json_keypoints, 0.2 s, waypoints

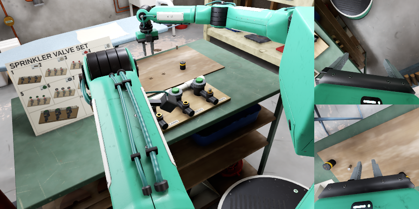R 720 -548 82, 1 1 -100, -85 -53 -1, 31. L 501 285 240, 0 0 -100, 0 100 0, 110. Base. Camera 330 584 629, 25 -76 -61, -96 -25 -8
{"right": {"points": [718.7, -548.3, 201.6, 741.3, -534.2, 81.9, 698.0, -561.0, 81.4]}, "left": {"points": [500.9, 285.1, 360.1, 500.5, 350.3, 240.1, 500.6, 220.3, 240.0]}, "base": [0.0, 0.0, 0.000]}

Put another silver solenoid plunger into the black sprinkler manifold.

{"right": {"points": [718.6, -548.0, 201.6, 741.3, -534.2, 81.9, 698.0, -561.0, 81.4]}, "left": {"points": [500.7, 285.8, 360.2, 500.5, 350.8, 240.2, 500.6, 220.8, 240.3]}, "base": [0.0, -0.1, 0.101]}
